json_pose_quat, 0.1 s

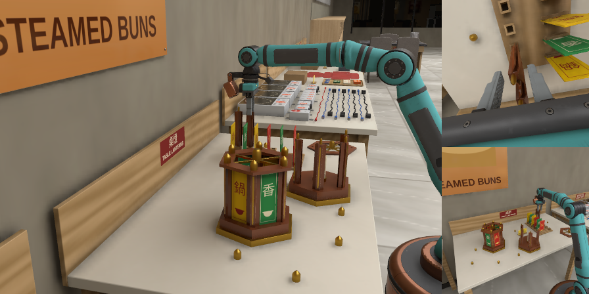R 891 -116 189, -1 0 -100, -7 100 0, 38. Camera 417 1602 580, 32 -90 -29, -94 -33 0
{"arm": {"position": [0.891, -0.116, 0.189], "rotation": [0.003, 0.037, -0.999, 0.000], "gripper": 0.038}}

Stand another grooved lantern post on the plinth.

{"arm": {"position": [0.891, -0.116, 0.168], "rotation": [0.002, 0.037, -0.999, 0.000]}}
